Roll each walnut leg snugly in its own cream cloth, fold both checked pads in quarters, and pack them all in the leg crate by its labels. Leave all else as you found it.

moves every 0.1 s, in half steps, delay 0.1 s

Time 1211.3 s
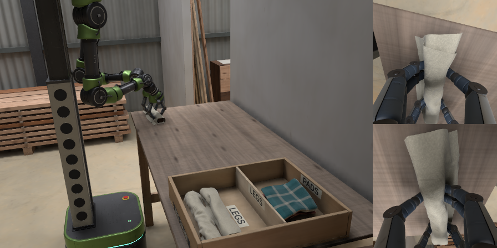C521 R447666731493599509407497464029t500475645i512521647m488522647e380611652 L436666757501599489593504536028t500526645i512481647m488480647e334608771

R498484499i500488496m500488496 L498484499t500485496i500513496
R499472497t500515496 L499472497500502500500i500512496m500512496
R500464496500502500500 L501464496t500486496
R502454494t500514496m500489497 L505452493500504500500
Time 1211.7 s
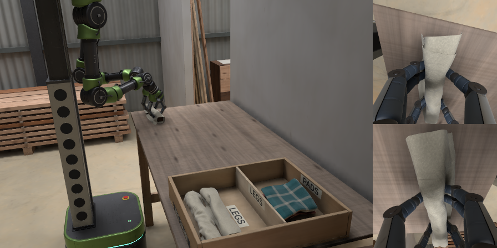C521 R447663731493599509407497464029t500475645i512521647m488522647e380611652 L436663757500599489594504535027t500525645i512482647m488481647e334608771

R506446491500504500500i500489496 L507446492501504498500m500511497
R511442487501504498500 L515442489i500511497
R517440483501504498500 L523442485501504496500t500488497
R523442479501504496500t500513496 L531442480501506496500
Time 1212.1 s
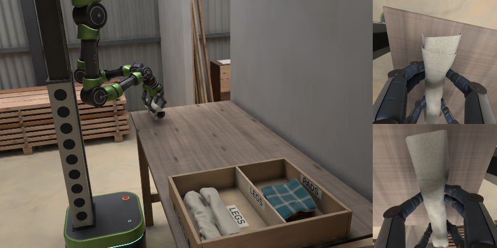C521 R449655729494599509406498466029t500476645i512521647m488522647e380611652 L438655755501599489594503533026t500525645i512482647m488481647e336608771

R528446477501506496500 L537444478501506496500
R534450475501506496500 L539448477501506496500
R534452475 L540454475
R534456473499504497500 L541456473501504498500
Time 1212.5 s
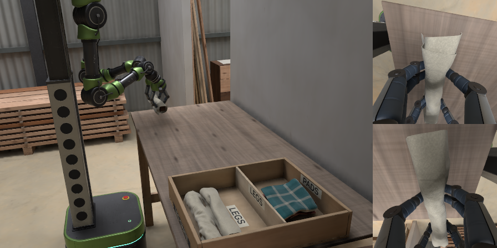C521 R454646726496599510405500469029t500476645i512521647m488522647e381611654 L444646752503599490595501530026t500525645i512482647m488481647e343610770

R535460471500504496500 L541458473501504496500
R538462470500504496500 L541462471501506496500
R540464469501504496500i500490497 L542464469
R541466467501504498500 L545466468501504498500
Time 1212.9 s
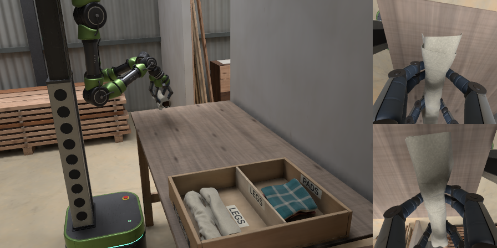C521 R460639721498599511404501471027t500477645i512520647m488521647e382611656 L452639747504599490596499528026t500524645i512482647m488481647e352611769

R543468467501506498500m500491497 L547470469501504498500
R540472469 L544474470501504496500
R535478471500504496500 L539478472
R526484478 L528484479501502498500
